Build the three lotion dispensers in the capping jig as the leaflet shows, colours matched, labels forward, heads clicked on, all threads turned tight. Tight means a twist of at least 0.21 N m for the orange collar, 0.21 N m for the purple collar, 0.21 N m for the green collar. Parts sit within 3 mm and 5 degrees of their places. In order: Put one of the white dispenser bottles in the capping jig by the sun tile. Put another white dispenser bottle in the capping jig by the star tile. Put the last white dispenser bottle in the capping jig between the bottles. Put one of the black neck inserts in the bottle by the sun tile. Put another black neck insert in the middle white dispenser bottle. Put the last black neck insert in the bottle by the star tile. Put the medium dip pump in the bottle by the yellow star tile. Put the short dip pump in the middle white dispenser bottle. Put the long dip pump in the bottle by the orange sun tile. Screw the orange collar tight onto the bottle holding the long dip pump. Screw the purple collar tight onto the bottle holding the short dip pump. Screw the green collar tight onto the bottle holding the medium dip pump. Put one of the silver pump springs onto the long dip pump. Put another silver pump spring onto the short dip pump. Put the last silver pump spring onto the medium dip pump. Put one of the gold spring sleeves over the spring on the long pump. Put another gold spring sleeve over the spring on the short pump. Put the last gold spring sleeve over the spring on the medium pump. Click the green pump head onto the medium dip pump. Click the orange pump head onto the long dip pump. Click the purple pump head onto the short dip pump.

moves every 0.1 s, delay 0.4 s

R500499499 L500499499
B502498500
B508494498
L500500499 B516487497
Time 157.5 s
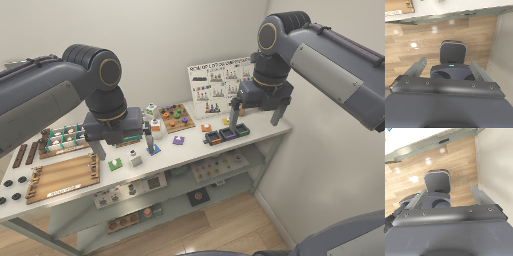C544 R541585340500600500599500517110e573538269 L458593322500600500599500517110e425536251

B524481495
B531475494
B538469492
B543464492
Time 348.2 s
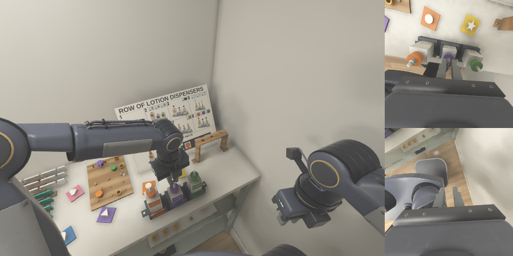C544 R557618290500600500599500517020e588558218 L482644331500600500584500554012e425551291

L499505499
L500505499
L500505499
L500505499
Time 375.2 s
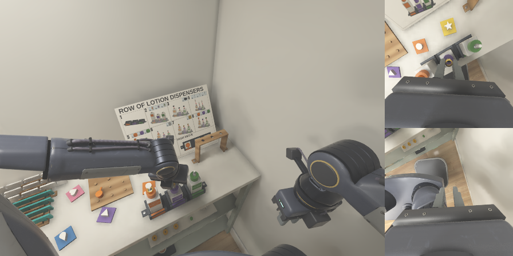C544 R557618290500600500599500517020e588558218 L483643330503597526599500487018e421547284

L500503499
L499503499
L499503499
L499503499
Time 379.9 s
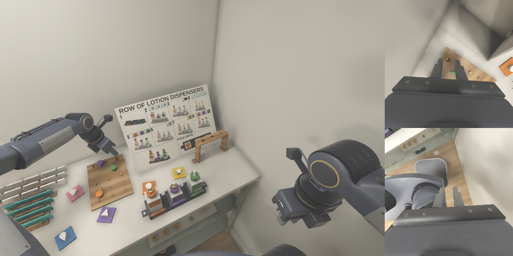C544 R557618290500600500599500517020e588558218 L411662376515597521581500442029e388579291

hold
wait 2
L501499499
hold
hold
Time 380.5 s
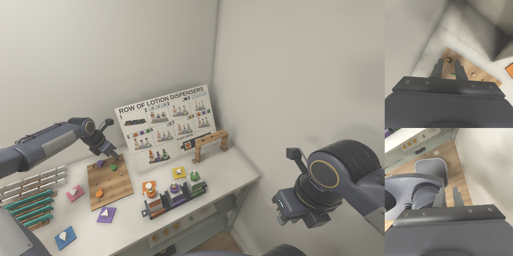C544 R557618290500600500599500517020e588558218 L411665377515597521582500442029e387582292

hold
L501505499
L501511499
L501515498
L500512498e497508502
L500507499
hold
L500499499
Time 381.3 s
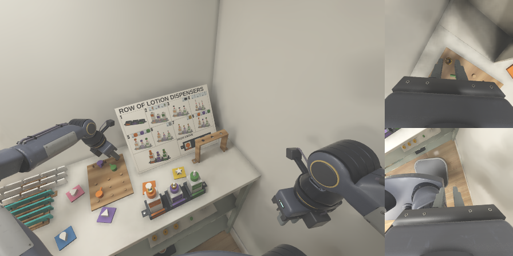C544 R557618290500600500599500517020e588558218 L411667377515597521582500442029e387583293

L500499499500500500486
hold
hold
hold
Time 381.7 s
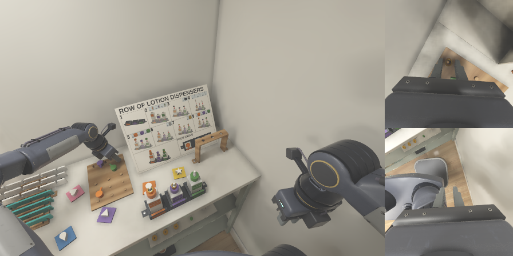C544 R557618290500600500599500517020e588558218 L411671376515597521582500442029e386585293

hold
hold
L500499499500500500496
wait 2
L501487499
L501473499
L501457499
L502450498
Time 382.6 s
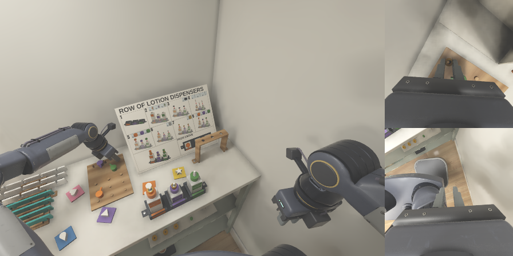C544 R557618290500600500599500517020e588558218 L411671376515597521582500442018e386585293

L506448497500499500500
L513449494500498500500e509477489
L524455490500496500500e510477489
L533463485500495500500
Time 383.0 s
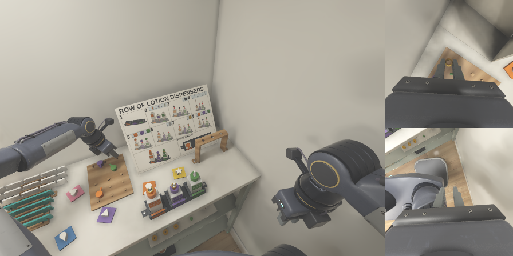C544 R557618290500600500599500517020e588558218 L411662376515597521582500442018e387580291

L541473482500494500500
L547482480500493500500
L549490480499493500500
L549493480499492500500
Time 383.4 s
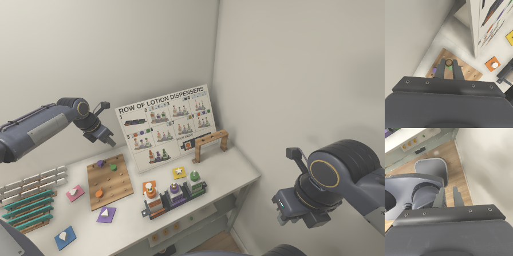C544 R557618290500600500599500517020e588558218 L416641374514597522583500445018e391570286

L550494479500492500500
L550494479500492500500e517487500
L549495479500493499500
L549495479500493499500
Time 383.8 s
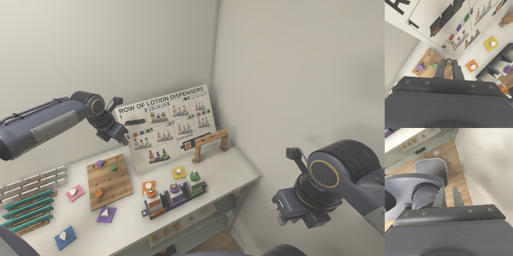C544 R557618290500600500599500517020e588558218 L434633367512597523588500453018e398560283

L549495479500493500500
L550495478500492500500
L549495479500492500500
L550495479500492499500
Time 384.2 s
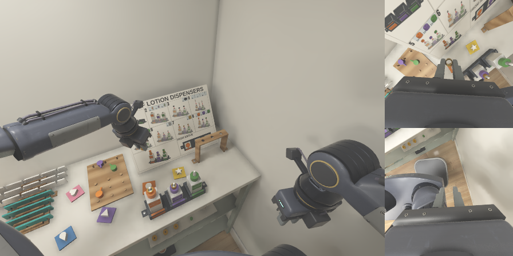C544 R557618290500600500599500517020e588558218 L455631359509597524593500463018e406555283

L549495479500493499500e526498512
L548496479500493500500
L544506481500493500500
L539516484500494500500
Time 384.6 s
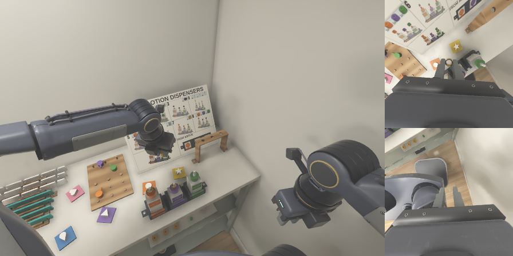C544 R557618290500600500599500517020e588558218 L476629350506597525596501474018e416550285

L523522490500496499500
L510521495
L500514498
hold
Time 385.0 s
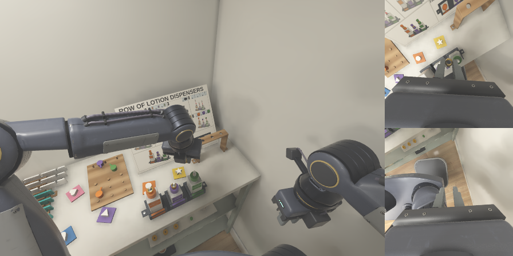C544 R557618290500600500599500517020e588558218 L493628343504597525598500483018e428550290

hold
hold
hold
hold
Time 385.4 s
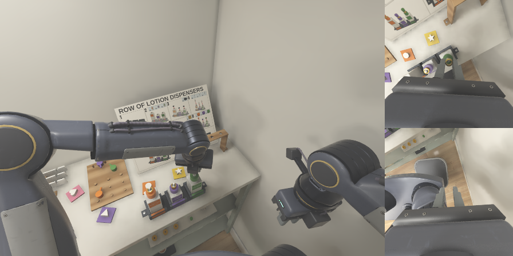C544 R557618290500600500599500517020e588558218 L502637339503597526599500488018e434551294

L499499500
hold
hold
L499500499
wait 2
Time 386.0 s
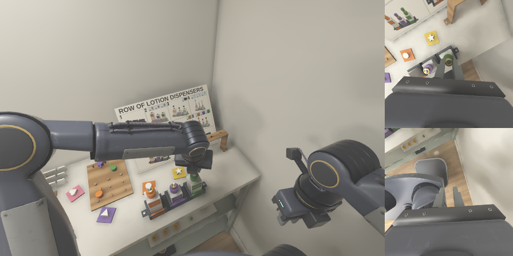C544 R557618290500600500599500517020e588558218 L502637339504597526599500487018e433551294

L499501499
L499503498
L499504498
L499504499
L499505499
L499505499
L499504499
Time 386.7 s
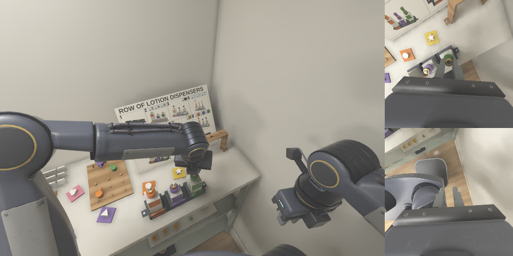C544 R557618290500600500599500517020e588558218 L501638339504597526599500488018e433551294

L499504499
L500504499
L500503499
L500502499
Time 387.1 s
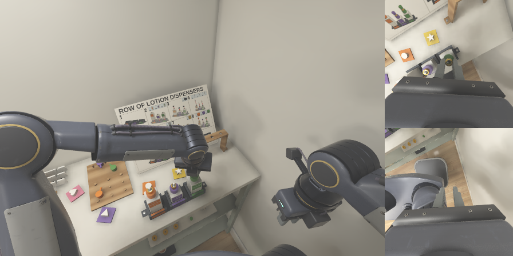C544 R557618290500600500599500517020e588558218 L501640339504597526599500487018e434552295

L499502499
L499503500
L499503500
L499503499
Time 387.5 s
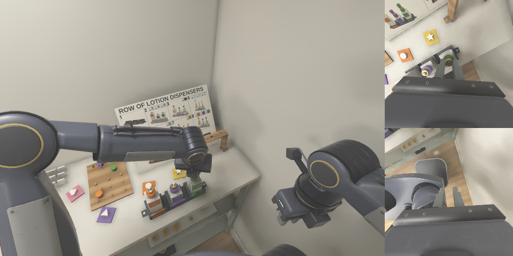C544 R557618290500600500599500517020e588558218 L501642339504597526599500487018e434552295

L499503499
L500504499
L500503499
hold
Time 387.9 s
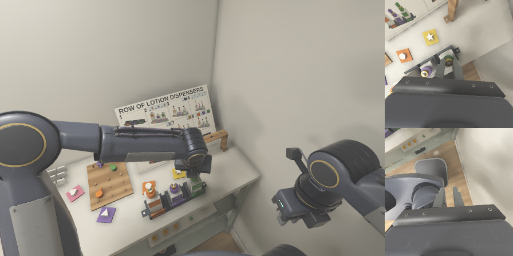C544 R557618290500600500599500517020e588558218 L501643339504597526599500487018e435552296

L499500499
L499500499
hold
hold
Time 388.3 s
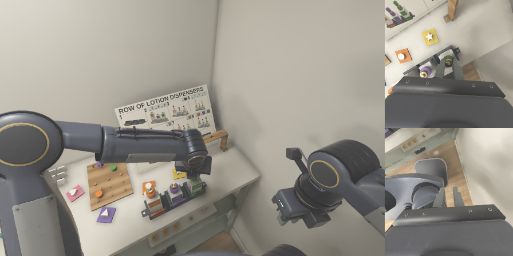C544 R557618290500600500599500517020e588558218 L501645339504597526599500487018e435553297

hold
L499499499500500500511
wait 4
L500500499
L499493499
L499481499500501500500e494497495
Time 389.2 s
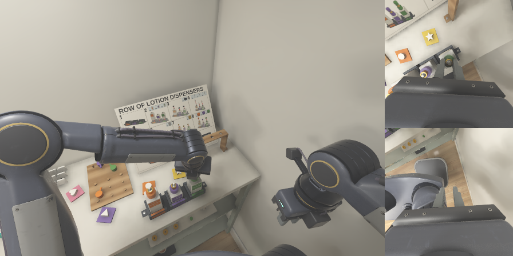C544 R557618290500600500599500517020e588558218 L501645339503597525599500487026e435553297

L492470501500506500500e485496491
L481463504499513501500
L469471507497521501508
L461487509496529501500
L454502511496533502500
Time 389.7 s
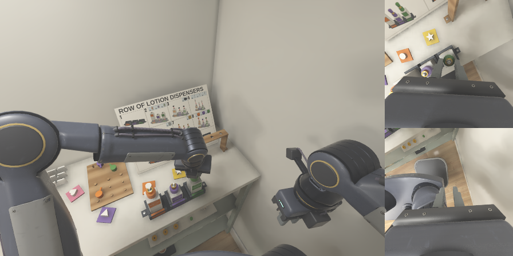C544 R557618290500600500599500517020e588558218 L501643339503597525599500487029e434552295

L454510511497534502500
L453513511497535503500e464520501
L454513511497534503500e467522502
L453512511498534503500e471521502
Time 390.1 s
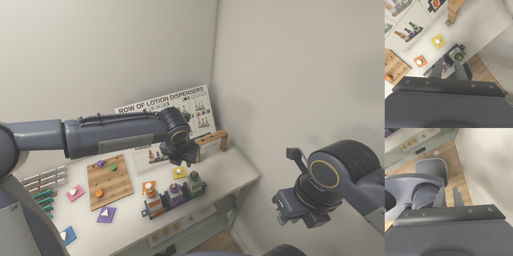C544 R557618290500600500599500517020e588558218 L492631342508597522594500465029e421552290

L452512511498534504500e474520501
L451512511499535504500e477520501
L453512511499534504500e480520501
L453512511500534504500e482520501
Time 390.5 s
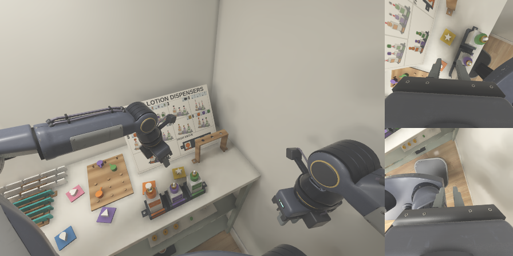C544 R557618290500600500599500517020e588558218 L471635347513599510562500422037e407559290

L453512511500534505500e484519501
L452512511501534505500
L452512512501534504500
L451514512502535504500
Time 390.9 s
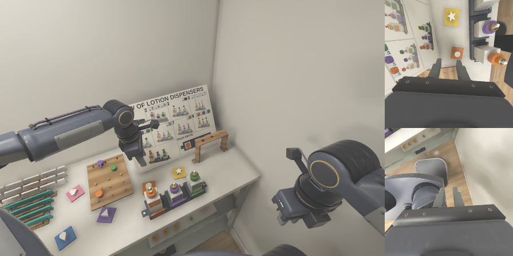C544 R557618290500600500599500517020e588558218 L453640351512599503524500403037e397568291

L452517513502534504500
L459524511502530504500
L469535508502523503500e487525503
L480538505502515502500
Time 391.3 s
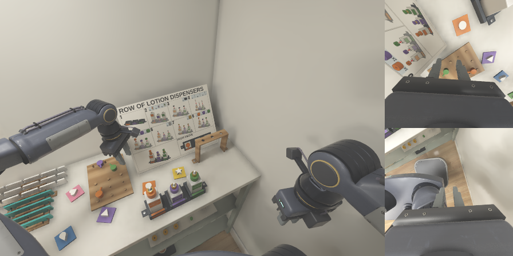C544 R557618290500600500599500517020e588558218 L431646357506600498470500404037e390575291

L490533502501507500500
L498519500
hold
L501501499
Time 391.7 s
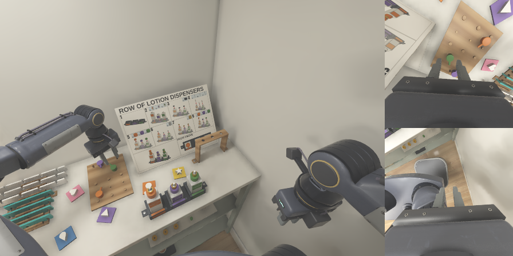C544 R557618290500600500599500517020e588558218 L416654362501600499436500423037e385584291

hold
hold
hold
hold
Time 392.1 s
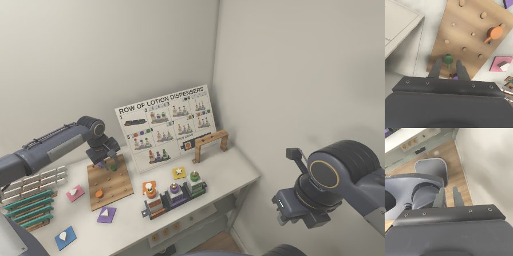C544 R557618290500600500599500517020e588558218 L412666363501600500429500429037e383589292

L501498499
hold
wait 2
L501505499
L501510499500501501500
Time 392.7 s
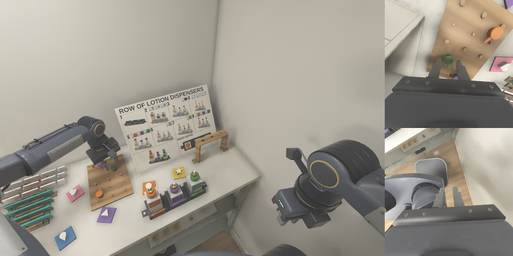C544 R557618290500600500599500517020e588558218 L412666363500600500429500429037e383589292

L501513499
L501511499500500500500
hold
L500501499
hold
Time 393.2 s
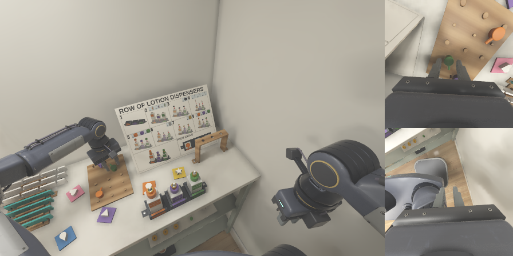C544 R557618290500600500599500517020e588558218 L412667363500600500429500429037e383590293

L500499499500500500477
hold
hold
hold
hold
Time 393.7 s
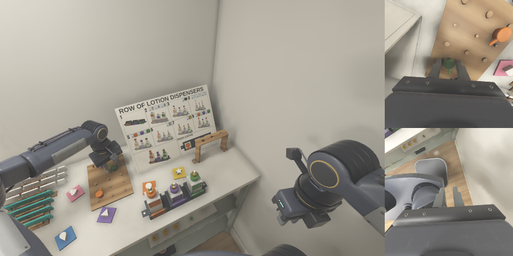C544 R557618290500600500599500517020e588558218 L412671363500600500429500430037e383591293

hold
hold
hold
L501486499
L503471499501498500500
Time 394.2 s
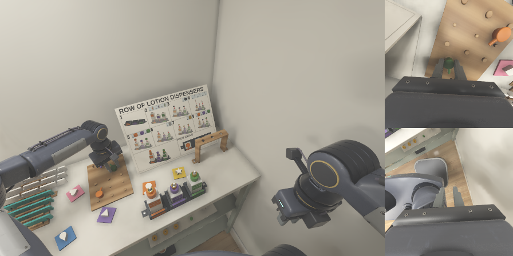C544 R557618290500600500599500517020e588558218 L412671363500600500429500430025e383591293

L509457497501492500500e505479494
L517453494500485500500e508476494
L528460492499476500500e513475498
L536470490499469500500e516476501
L541479489500465500500e517479503
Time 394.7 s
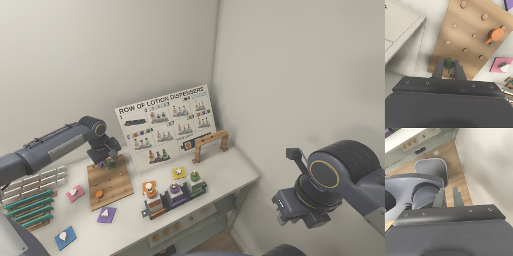C544 R557618290500600500599500517020e588558218 L413664363500600500431500428025e384588292

L541486488500465500500e517482504
L542488488500464500500e518483505
L541488488500463500500
L540489488500464499500
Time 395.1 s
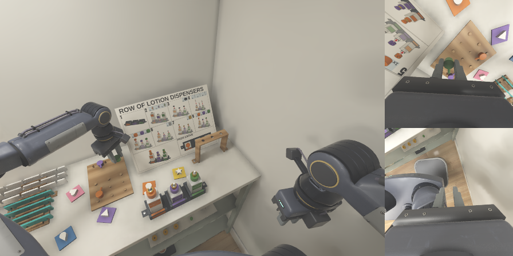C544 R557618290500600500599500517020e588558218 L423650360500600500456500410025e389578291

L541489489500464499500
L542489489500464500500
L541488489500464500500e523488506
L541488488500464500500
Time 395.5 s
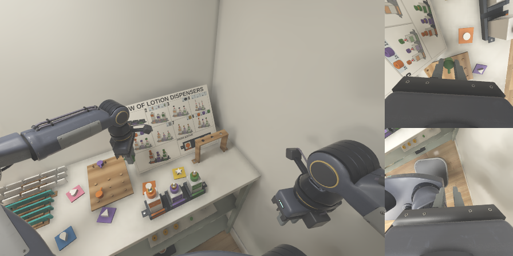C544 R557618290500600500599500517020e588558218 L442644355499600500511500401025e396571293

L541489488500464500500
L540489488500464500500
L541488488500463499500
L540488489500464499500
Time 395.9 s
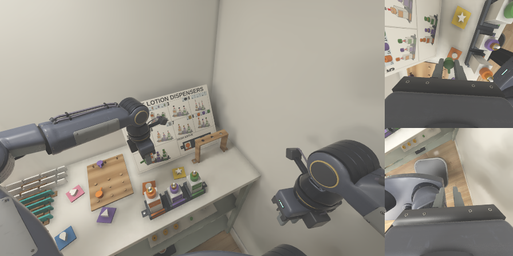C544 R557618290500600500599500517020e588558218 L457640351500600500553501415025e405564295

L541488489500464499500e527492504
L540489488500464500500e527493504
L540490488500464500500e529493503
L539496489500465500500e530495503
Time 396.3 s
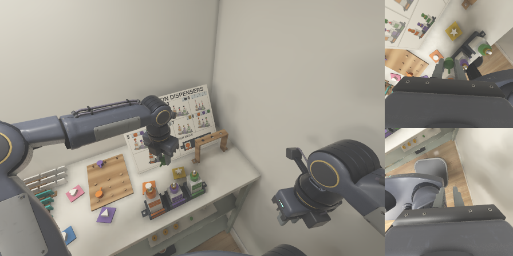C544 R557618290500600500599500517020e588558218 L476635346500600500591500459025e417559297

L536504490500468499500e528498504
L523513493501479499500e519501505
L510518496501490500500e509504506
L501514498e503504505
